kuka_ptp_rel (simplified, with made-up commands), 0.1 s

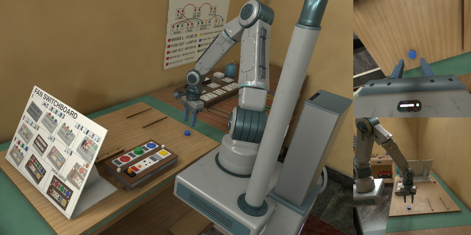R joints 58 33 38 129 -40 31 -62, 406 -161 907, 0 1 -100, 96 -27 0, 44. Torso joints 563. Base. Camera -273 821 1578, 53 -69 -48, -75 -65 10

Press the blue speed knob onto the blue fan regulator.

PTP_REL {A1 -1.24, A2 0.86, A3 -1.45, A4 0.11, A5 -1.26, A6 -1.19, A7 1.18}
